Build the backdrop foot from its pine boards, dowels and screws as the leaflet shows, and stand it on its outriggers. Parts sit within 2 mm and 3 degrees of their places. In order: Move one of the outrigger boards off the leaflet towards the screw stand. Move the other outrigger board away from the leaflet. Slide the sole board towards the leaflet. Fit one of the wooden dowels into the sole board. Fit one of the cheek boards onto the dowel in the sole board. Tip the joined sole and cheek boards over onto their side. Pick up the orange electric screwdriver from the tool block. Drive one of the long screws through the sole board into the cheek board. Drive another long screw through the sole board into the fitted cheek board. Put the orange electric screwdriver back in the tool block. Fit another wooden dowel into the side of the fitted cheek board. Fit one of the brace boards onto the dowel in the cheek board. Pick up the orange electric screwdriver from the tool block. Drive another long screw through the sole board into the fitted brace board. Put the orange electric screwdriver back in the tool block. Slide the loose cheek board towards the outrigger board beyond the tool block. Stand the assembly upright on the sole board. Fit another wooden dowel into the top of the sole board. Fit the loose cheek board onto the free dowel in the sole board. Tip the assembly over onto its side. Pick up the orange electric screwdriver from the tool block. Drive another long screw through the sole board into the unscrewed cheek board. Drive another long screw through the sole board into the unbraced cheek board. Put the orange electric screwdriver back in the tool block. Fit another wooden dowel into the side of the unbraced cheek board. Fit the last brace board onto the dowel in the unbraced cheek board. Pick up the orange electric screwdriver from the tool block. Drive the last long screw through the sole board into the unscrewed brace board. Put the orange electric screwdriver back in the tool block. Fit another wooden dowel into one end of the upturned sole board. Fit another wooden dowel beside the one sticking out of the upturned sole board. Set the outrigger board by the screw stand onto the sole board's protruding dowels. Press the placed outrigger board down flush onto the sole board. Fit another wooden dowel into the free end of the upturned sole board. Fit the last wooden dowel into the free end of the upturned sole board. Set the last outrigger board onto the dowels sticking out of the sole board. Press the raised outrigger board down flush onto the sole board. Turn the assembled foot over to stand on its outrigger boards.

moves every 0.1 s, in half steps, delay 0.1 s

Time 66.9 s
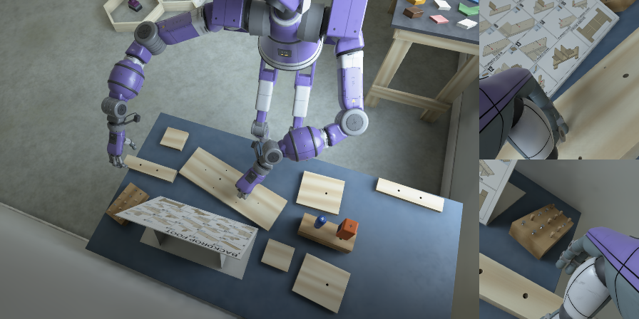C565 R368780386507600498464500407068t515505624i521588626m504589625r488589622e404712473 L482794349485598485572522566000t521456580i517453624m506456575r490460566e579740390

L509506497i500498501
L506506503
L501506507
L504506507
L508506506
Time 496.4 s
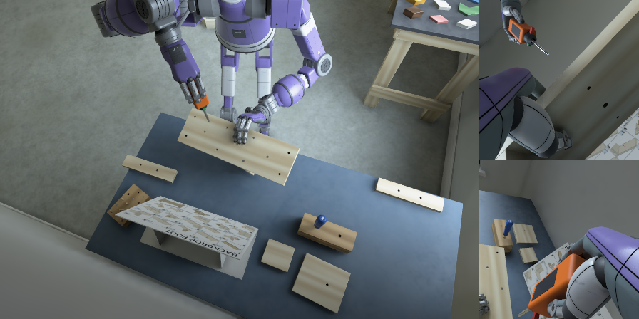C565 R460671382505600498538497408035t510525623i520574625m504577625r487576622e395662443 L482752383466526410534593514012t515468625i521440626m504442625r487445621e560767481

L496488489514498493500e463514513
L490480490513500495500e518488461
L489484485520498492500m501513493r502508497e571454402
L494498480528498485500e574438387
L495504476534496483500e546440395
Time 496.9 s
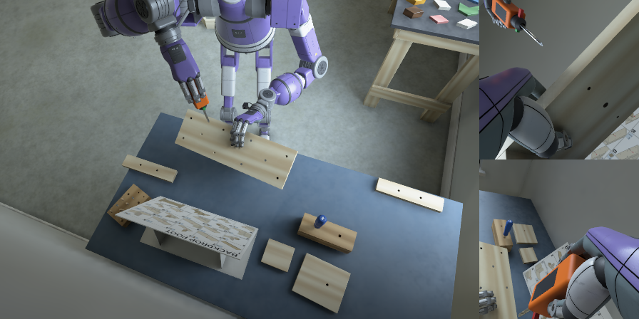C565 R460671383505600498538496408035t510525623i520574625m504577625r487576622e395662443 L480750379469540414538588527012t515468625i521440626m504442625r487445621e563764473

L489498473540496482500e521440396
L487502473545496481500e504442403
L489510475543496480500e489450416
L488514477545496481500e479454424
L490516480544496483500e470460435
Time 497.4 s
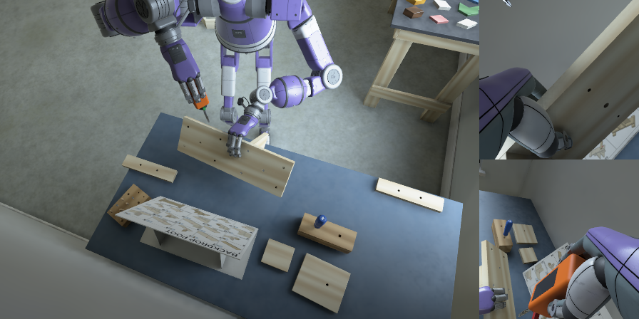C565 R460671382505600498538496408035t510525623i520574625m504577625r487576622e395662443 L477754372482574435550563559012t515468625i521440625m504442625r488445622e567749446

L490520480544496483500e463464439
L491528482544496483500e460468447
L491532482542496482500e455472452
L493536486540496482500i498530485r500509496e453476460
L494534491534496484500e459482471
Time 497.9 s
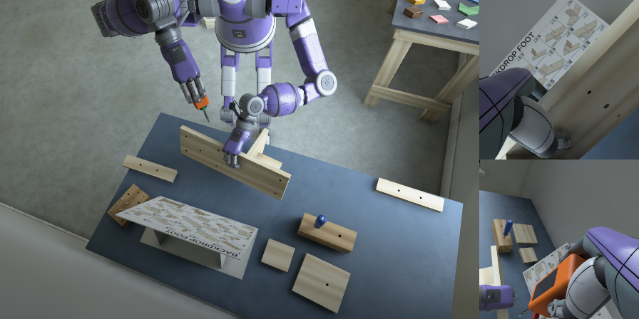C565 R460671382505600498538497408035t510525623i520574625m504577625r487576622e395662443 L475765368500597475555521581012t514468625i521440625m504442625r488444622e555740429

L497520493522496490500e469486481
L498508498513498495500t503448466i498530484r502511495e482492488
Le491496492
L500494500500500498500
L500492500500500498500
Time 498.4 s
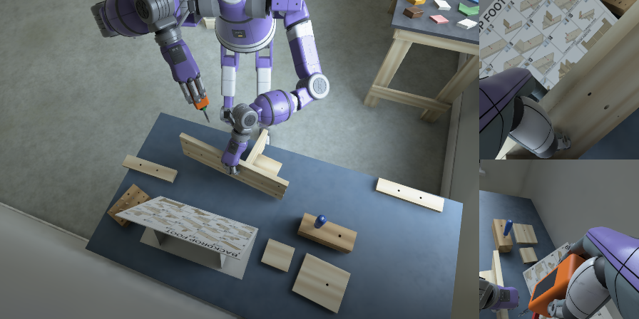C565 R460672382505600498538497408035t510525623i520574625m504577625r487576622e395662443 L475771367506599491554504584012t513468624i522441625m504441625r488443622e550738427

hold
Lt505447466i497529485
L500498502503498496500
L498504502504494493500
L496512499507490487500
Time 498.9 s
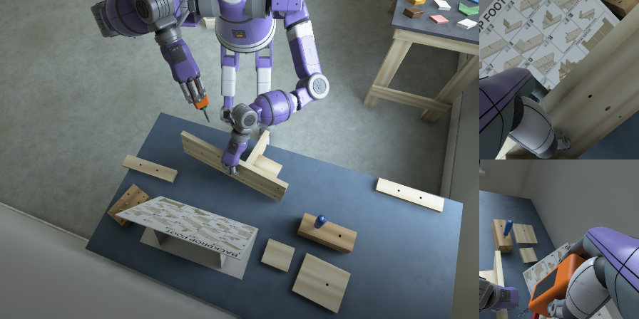C565 R460671382505600498538497408035t510525623i520574625m504577625r487576622e395662443 L475771367508599492553503585012t513469625i522441625m504441625r488443622e549738427

L496522499509486484500
L496524499509486484500
L496522499507488487500t506447466r501512494
L498514500
L500508500501498496500
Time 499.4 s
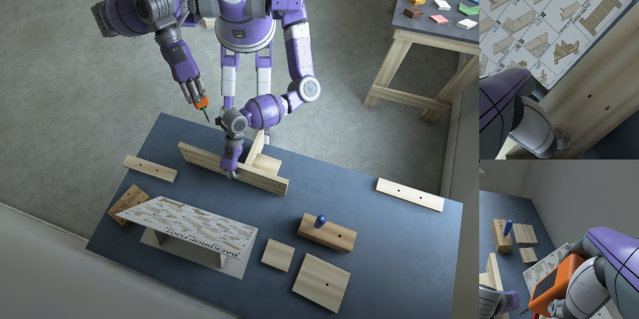C565 R460671382505600498538497408035t510525623i520574625m504577625r487576622e395662443 L474778367519598500543492590012t513469625i522441625m504441625r488443622e541739425

L500500500
hold
hold
L500500502500500500500t503460480i498521491m500509496r501508496
Lt500487496i499506498m500503499r500502499
Lt499500500i499499500m500499500r500499500
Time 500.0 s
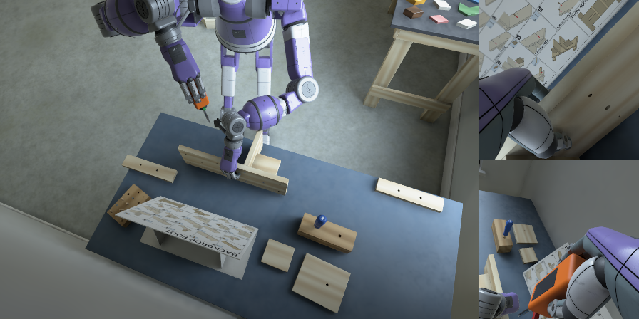C565 R460671382505600498538496408035t510525623i520574625m504577625r487576622e395662443 L474780366519598499543492590013t514469625i524441625m504442625r488443622e541739425

Lt499501500i496498500m500498500r500498500
Li499498500m500498500r500498500
Lt500501499i499498500m500498500r500498500
Lt500505499i500494500m500494500r500493500
Lt501510499i499489500m500489500r500489500
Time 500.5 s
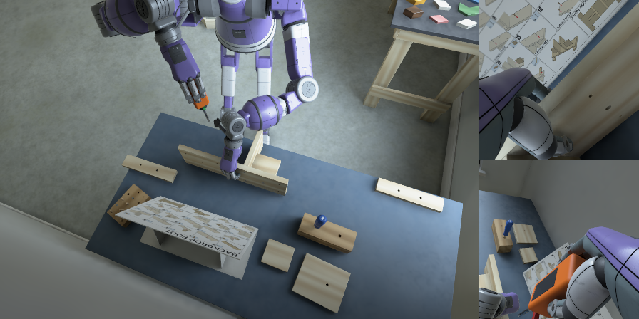C565 R460671383505600498538496408035t510525623i520574625m504577625r487576622e395662443 L474779367520598500543492590018t514472625i522438626m504439625r488440622e541739425

Lt501512500i499485500m500485500r500485500
Lt501508500i499491500m500490500r499488500
Lt500503500
hold
hold
